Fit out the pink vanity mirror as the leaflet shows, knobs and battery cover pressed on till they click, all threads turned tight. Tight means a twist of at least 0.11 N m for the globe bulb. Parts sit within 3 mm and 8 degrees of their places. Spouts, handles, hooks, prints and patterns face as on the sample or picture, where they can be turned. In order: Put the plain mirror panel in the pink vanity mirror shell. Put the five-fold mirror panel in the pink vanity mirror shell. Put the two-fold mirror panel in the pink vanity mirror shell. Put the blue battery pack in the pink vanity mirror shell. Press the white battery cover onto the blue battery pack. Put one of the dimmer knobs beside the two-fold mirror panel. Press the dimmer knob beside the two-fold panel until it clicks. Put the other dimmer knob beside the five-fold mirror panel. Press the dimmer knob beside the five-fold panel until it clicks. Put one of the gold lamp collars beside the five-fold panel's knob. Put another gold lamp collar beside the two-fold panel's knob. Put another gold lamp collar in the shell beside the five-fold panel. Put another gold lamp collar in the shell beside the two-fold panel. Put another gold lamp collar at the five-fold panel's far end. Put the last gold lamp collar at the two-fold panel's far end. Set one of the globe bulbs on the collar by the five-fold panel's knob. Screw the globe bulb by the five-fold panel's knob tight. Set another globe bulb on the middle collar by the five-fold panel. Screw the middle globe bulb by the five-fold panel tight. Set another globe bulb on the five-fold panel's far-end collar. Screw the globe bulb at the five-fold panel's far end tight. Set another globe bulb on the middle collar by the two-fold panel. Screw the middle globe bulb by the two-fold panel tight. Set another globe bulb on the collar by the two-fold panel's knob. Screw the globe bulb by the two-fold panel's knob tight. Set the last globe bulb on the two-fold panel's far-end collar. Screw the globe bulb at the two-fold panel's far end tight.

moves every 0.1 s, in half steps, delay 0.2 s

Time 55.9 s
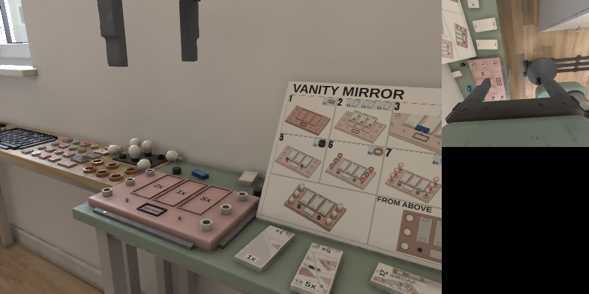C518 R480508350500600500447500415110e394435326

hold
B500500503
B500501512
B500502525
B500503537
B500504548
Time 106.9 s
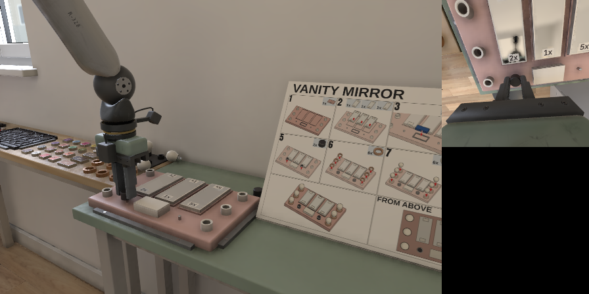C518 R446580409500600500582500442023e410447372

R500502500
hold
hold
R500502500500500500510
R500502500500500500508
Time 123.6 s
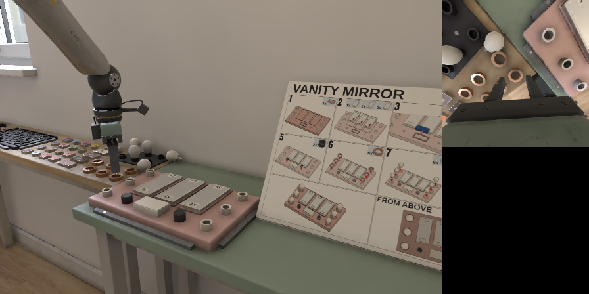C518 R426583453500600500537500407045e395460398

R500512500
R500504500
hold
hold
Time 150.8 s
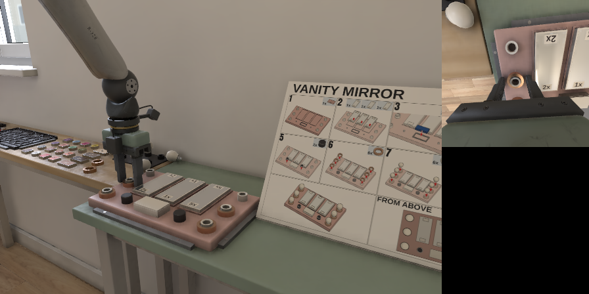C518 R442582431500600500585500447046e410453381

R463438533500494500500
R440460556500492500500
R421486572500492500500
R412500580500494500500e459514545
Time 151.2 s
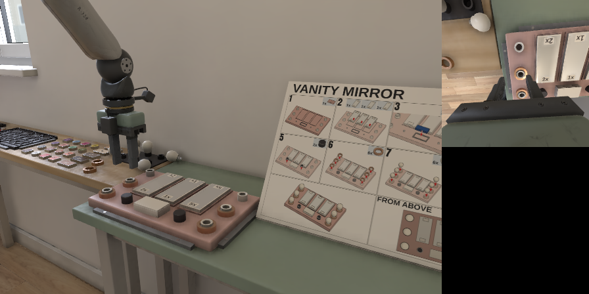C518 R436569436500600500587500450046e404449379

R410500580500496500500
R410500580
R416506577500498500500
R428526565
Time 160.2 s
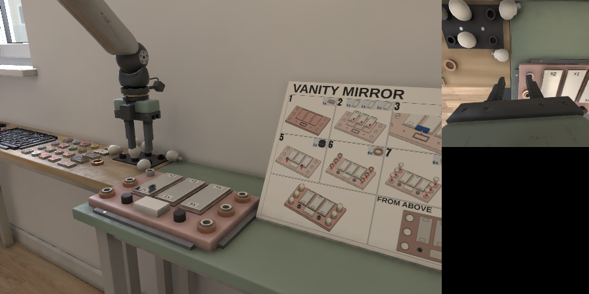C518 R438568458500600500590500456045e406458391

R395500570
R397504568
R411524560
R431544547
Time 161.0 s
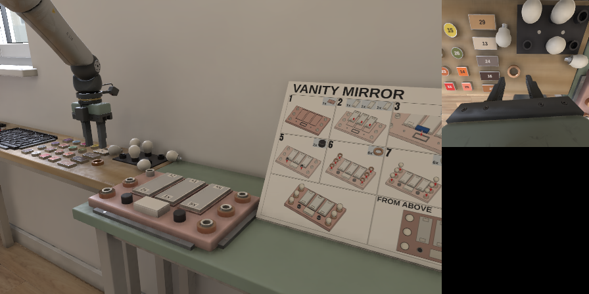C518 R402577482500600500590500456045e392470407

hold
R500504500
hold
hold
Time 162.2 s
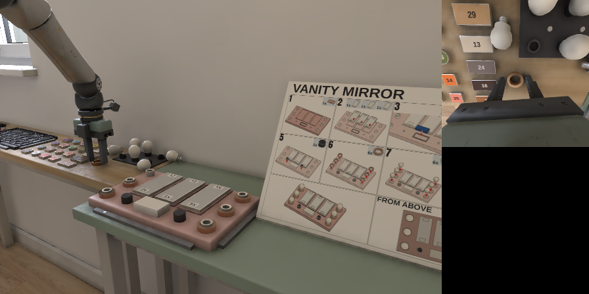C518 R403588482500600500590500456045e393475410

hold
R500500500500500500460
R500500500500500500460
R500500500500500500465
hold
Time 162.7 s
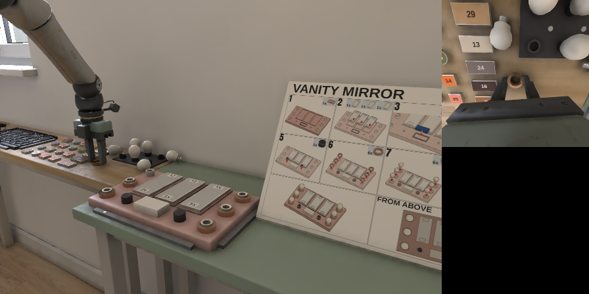C518 R403588482500600500590500456035e393475410

R500488500
R502466498
R518450486
R543446468
R566456451
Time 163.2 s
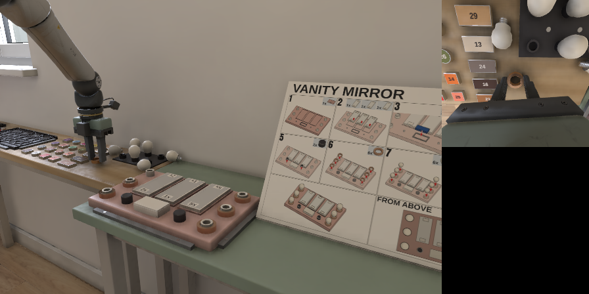C518 R403583482500600501590500456035e394471407

R581476439
R592490432
R595494429
R593494430
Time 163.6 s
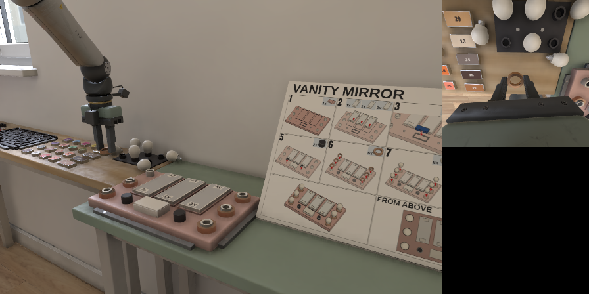C518 R419575470500600501590500456035e402463398

R593494430498500500500
R588494436
R579494440
R561500454
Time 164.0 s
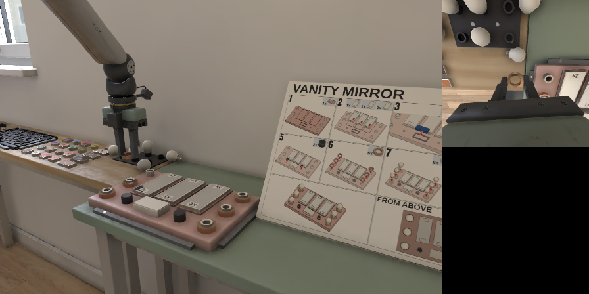C518 R439574455500600500590500456034e411459389

R538514471
R520520485
R509514493
R500508500
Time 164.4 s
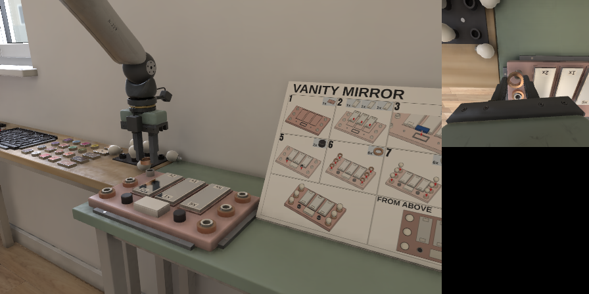C518 R450575446500600500590500456034e416459386

R498504502
hold
R500500500
hold
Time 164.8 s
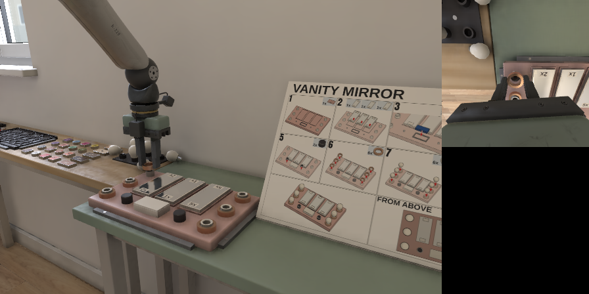C518 R451577446500600500590500456034e416460386

hold
R500512500e497506508
R500524500
R500526500
R502520500
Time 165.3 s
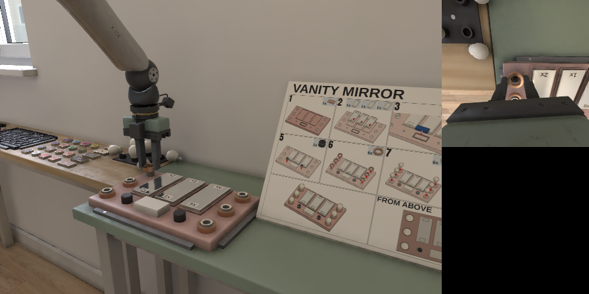C518 R451580446500600500590500456034e416461388

R500512500
R500504500
hold
hold
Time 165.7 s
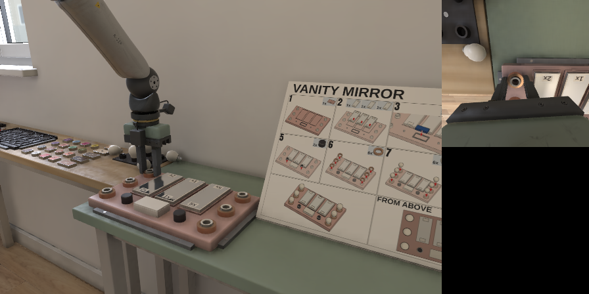C518 R451582446500600500590500456034e417462389

R500502500500500500510
hold
hold
hold
hold
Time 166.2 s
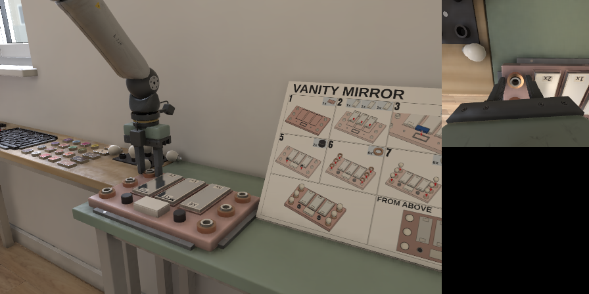C518 R451582446500600500590500456044e417462389

hold
R500476500
R497452504
R489444523500502500500
R475452547500504500500
R461468575
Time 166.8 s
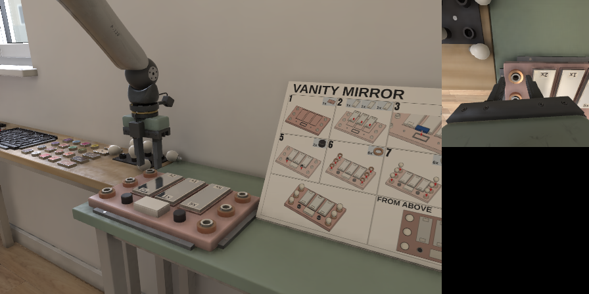C518 R450574448500600500590500456044e414459387

R450482594500502500500
R445490603
R445490603
R450492594
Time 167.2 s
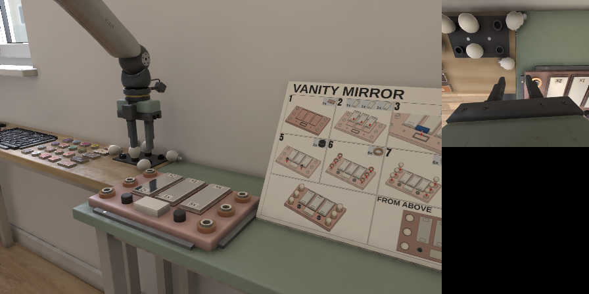C518 R440569467500600500589500454044e409464396

R458496581
R472510555
R484524530
R494520513
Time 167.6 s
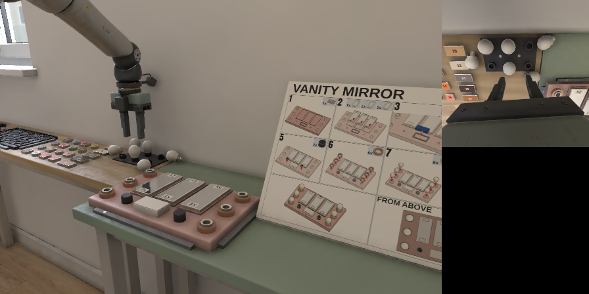C518 R431569484500600500589500454044e405474406

R499512504
R500506500
hold
hold
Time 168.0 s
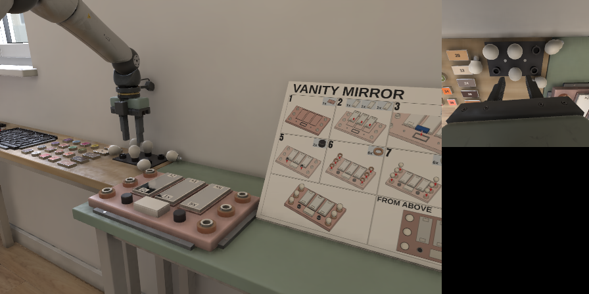C518 R430572486500600500589500454044e405476407

hold
R500514500
R500530500
R500536500
R500534500
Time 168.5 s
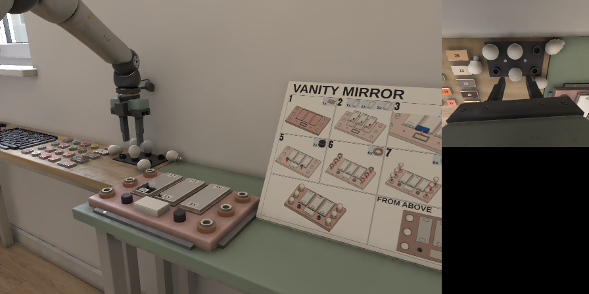C518 R430574486500600500589500454044e405478408

R500528500
R500520500
R500510500
hold
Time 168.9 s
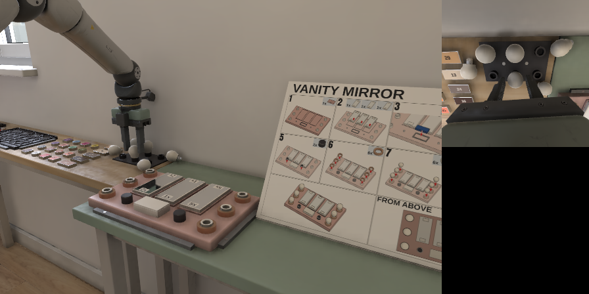C518 R430581486500600500589500454044e406480410

hold
R500500500500502500494
hold
R500500500500500500494
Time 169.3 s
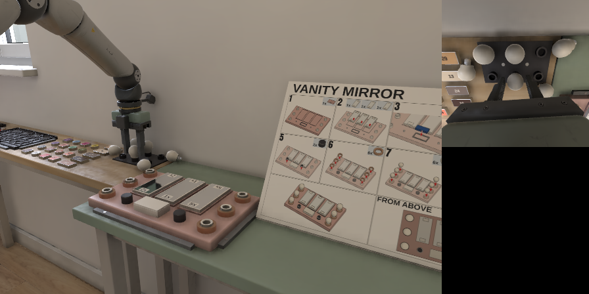C518 R430582486500600500589500454038e406481410

hold
R500498500500500500494
hold
R500496500
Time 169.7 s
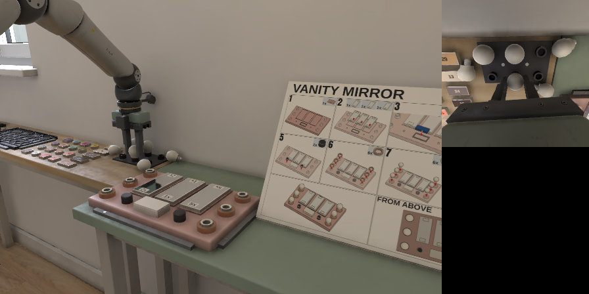C518 R430582486500600500589500454034e406481410

R500478500
R503454496500498500500
R510434483500486500500
R521430465500472500500
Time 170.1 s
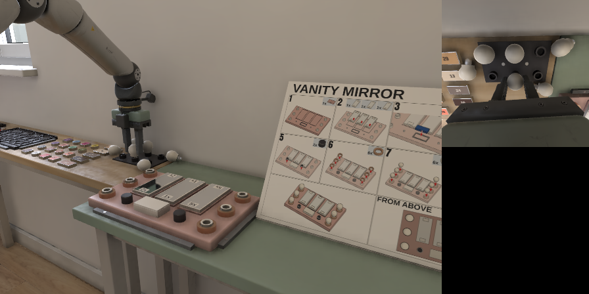C518 R430578486500600500589500454034e406478408

R538448435500454500500
R551476412498436502500
R558492401498428502500
R559500399500426500500
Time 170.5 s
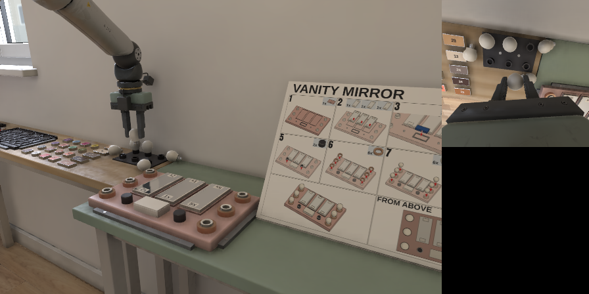C518 R436566475500600500598500480034e411466396

R559500397500424500500
R561500398500424500500
R561500399500424500500
R559500397498424500500
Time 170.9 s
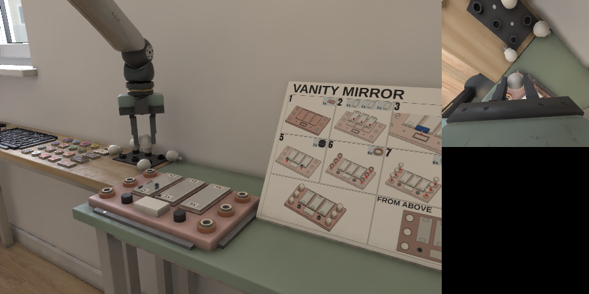C518 R449566453500600500593500536034e420458380

R559500397498424500500
R561500399500424500500
R561500399500424500500e526486429
R559500397500424500500e524490431
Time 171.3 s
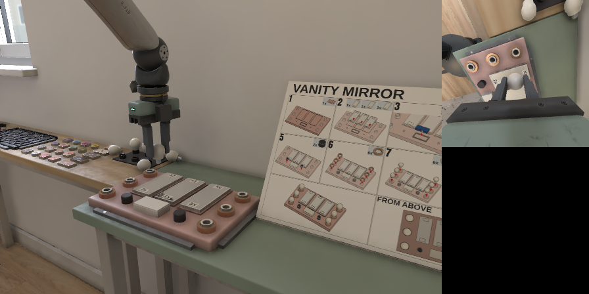C518 R462566430500600500558500581034e427454364

R559500397500424500500
R561500398500426500500
R561500399500424500500
R559500399500424500500
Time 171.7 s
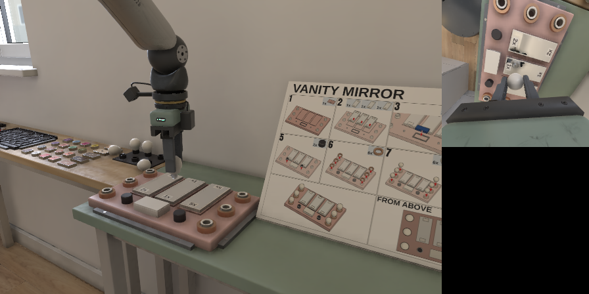C518 R476566407500600500505500600034e433452348

R553504409500432500500
R545510424498442500500
R529522452498462500500e522520459
R514532476500482500500e526526471
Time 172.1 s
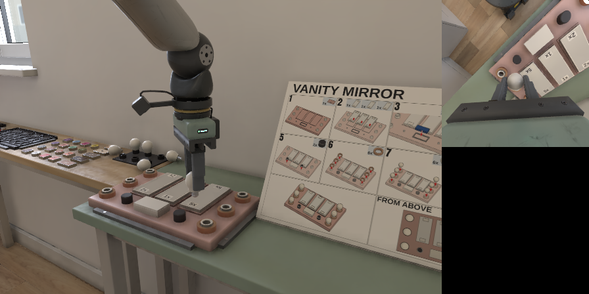C518 R488566387500600500453500588034e437455332

R505526493500494500500e518518484
R502514498500498500500e508508497
R500506500
hold
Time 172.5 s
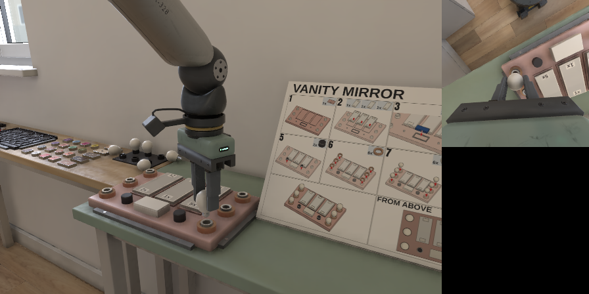C518 R491571381500600500442500581034e442459329

hold
hold
R500510502
R500518502
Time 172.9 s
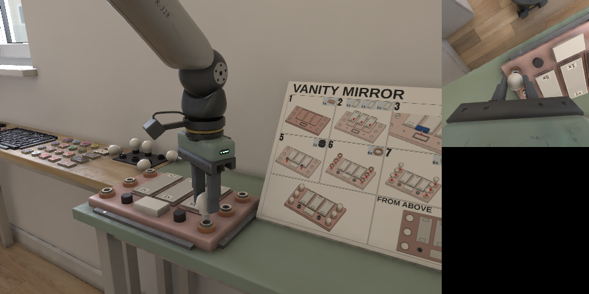C518 R491572381500600500442500581034e442459329

R502520500
R502516500500506500500
R500510500500534500500
R500502500500566498500
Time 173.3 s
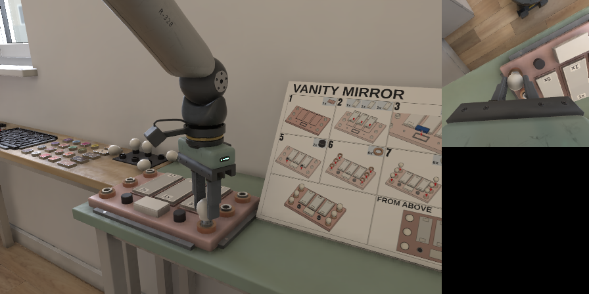C518 R491576382500600500446500584034e443461330

R500504500500590500500
R500504500500604500500
R500504500500608500500
R500504500500610500500
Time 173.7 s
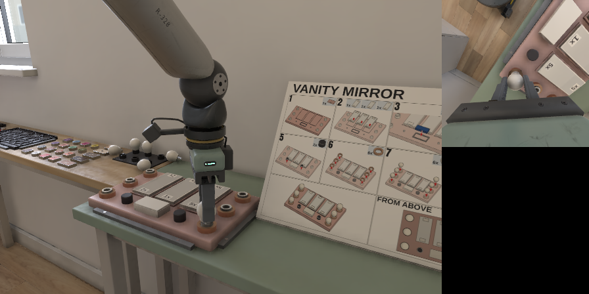C518 R491576382500600500502500600034e441458335

R500504500500610500500
R500504500500610500500
R500504502500610500500
R500504502500610500500
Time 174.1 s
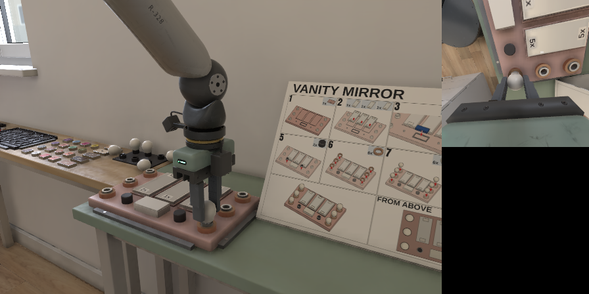C518 R491576381500600500575500566034e437455343

R500504502500610500500
R500504502500610500500
R500504502500610500500
R500504502500610500500
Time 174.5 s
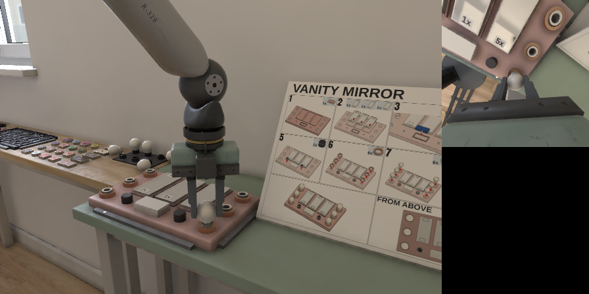C518 R491576381500600500599500489034e434454350

R502504502500610500500
R502504502500610500500
R502504502500610500500
R502504500500610500500
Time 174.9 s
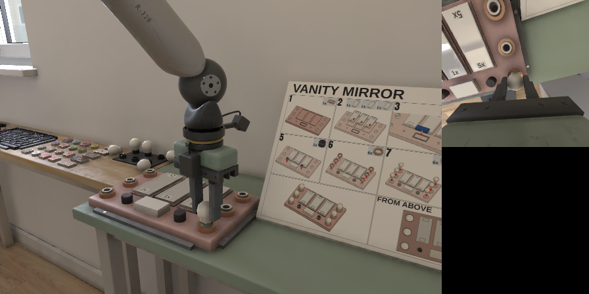C518 R491576382500600500559500419034e431454358

R502504500500610500500
R502504500500610500500e484508542
R502504500500610500500
R502504500500610500500
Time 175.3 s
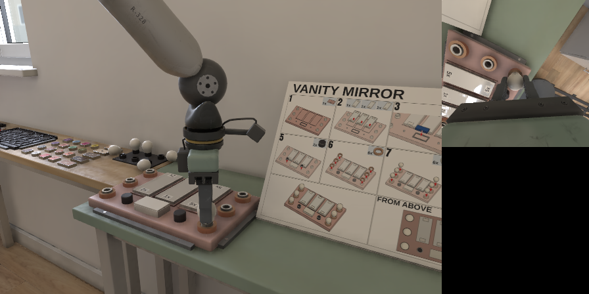C518 R491576382500600500480500402034e428455366

R502504500500608500500
R502504500500610500500
R500504500500610500500
R500504498500610500500
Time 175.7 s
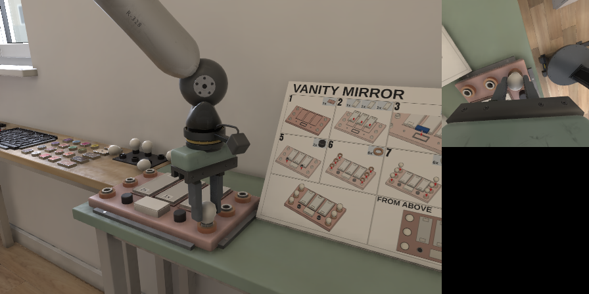C518 R491576382500600500414500448034e425457373

R500504498498610500500
R500504498498610500500
R500504500500610500500
R500504500500608500500
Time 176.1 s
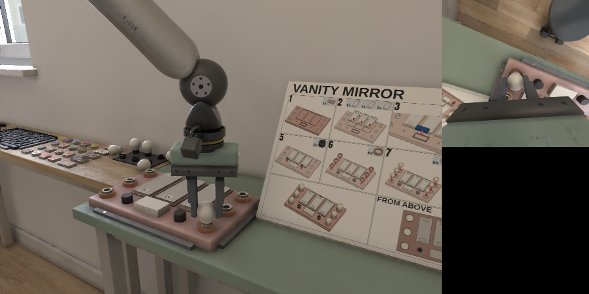C518 R491577382500600500404500528034e422460381

R500504500500598500500
R500502500500582500500
R500502500500548500500
R498502500500516500500
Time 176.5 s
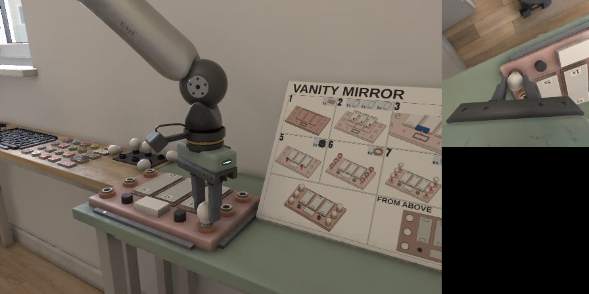C518 R491577382500600500447500585034e419463388

hold
hold
R498502500500500502510
R498502500500500502509
R500502500
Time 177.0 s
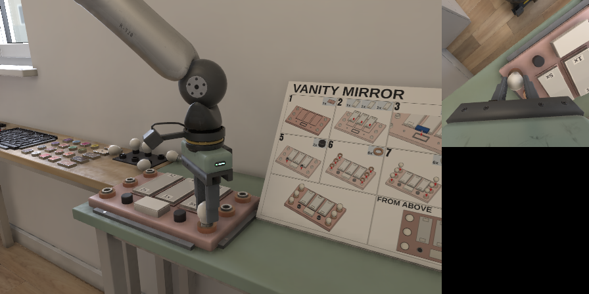C518 R491577382500600500454500589034e419464389

hold
R502500500500482500500
R500500500500448500500e504492488
R500500500500418500500
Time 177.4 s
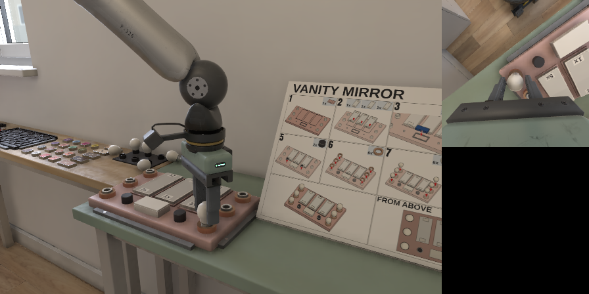C518 R491577382500600500452500588043e419464388

R500500500500402500500
R502498498500394500500
R500498500500392500500
R500500500500392500500
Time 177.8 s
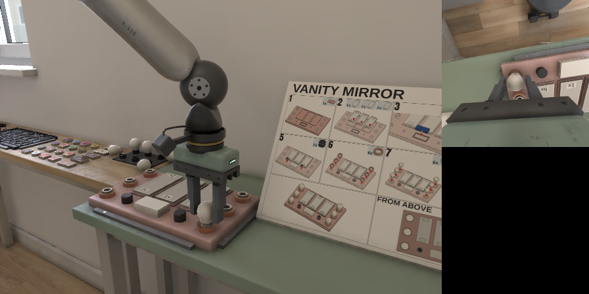C518 R491577382500600500409500542043e422460382

R500500500500392500500
R500500500502392500500
R498500500502392500500
R500500500500390500500
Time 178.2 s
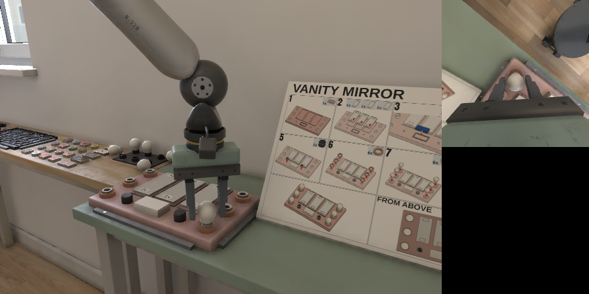C518 R491577382500600500408500461043e425457374

R500498500500390500500
R500500500500392500500
R500500500500392500500
R500500500500392500500
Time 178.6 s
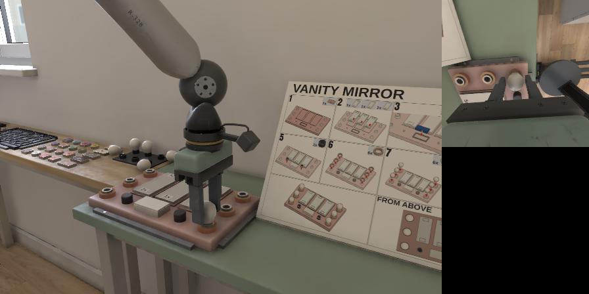C518 R491577382500600500467500406043e428455366

R500500500500392500500
R500500500500392500500
R500500500500392500500e512500473
R500500500500392500500
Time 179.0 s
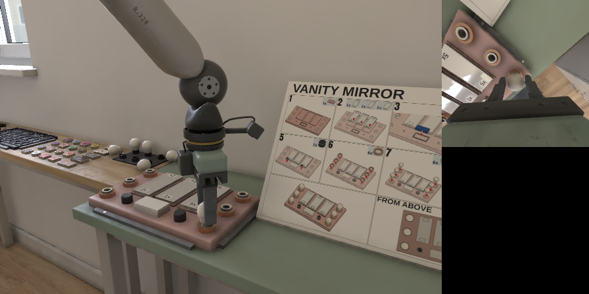C518 R491577382500600500547500412043e431454358

R500500500500392500500
R500500498500392500500
R500500500500392500500
R500500500500392500500
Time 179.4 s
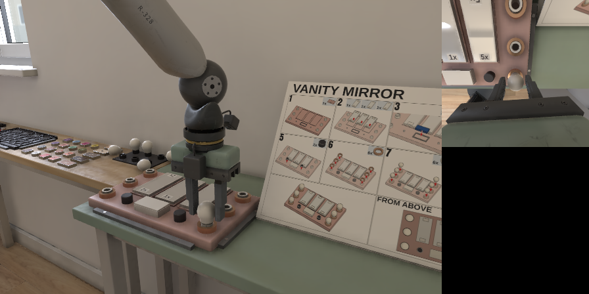C518 R491577382500600500597500475043e434454351

R500500500500392500500
R500500500500392500500
R500500500500392500500
R500500500500392500500
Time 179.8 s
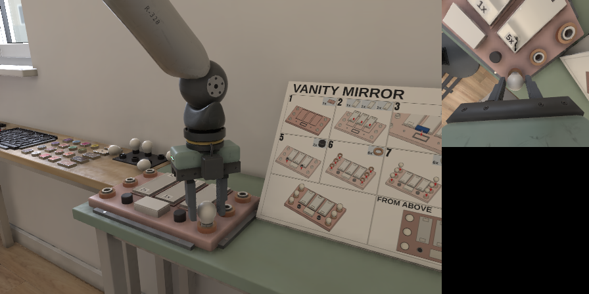C518 R491577382500600500584500554043e437456343

R500500500500392500500
R500500500500392500500
R500500500500392500500
R500500500500398500500
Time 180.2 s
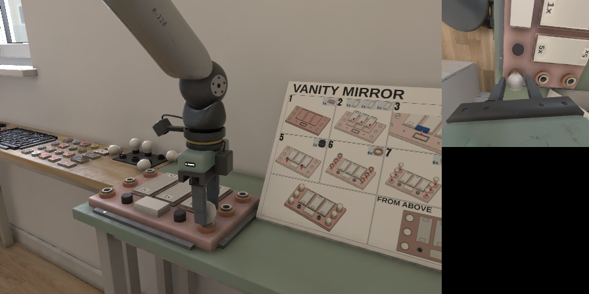C518 R491577382500600500516500599043e441458335

R500500500500408500500
R500500500502434500500
R500500500500470500500
hold
